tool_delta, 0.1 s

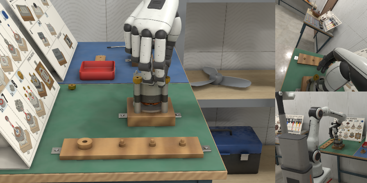R 54 323 860, 0 100 1, -43 1 -90, 30, tips 17 39 177, 34 90 178, 9 90 178, -14 57 94, -30 56 84. Camera 450, 0 39 92, 100 0 0

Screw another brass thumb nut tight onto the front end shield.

R507502500500501500488t506504499i500501500m499499500r500500499l500500499
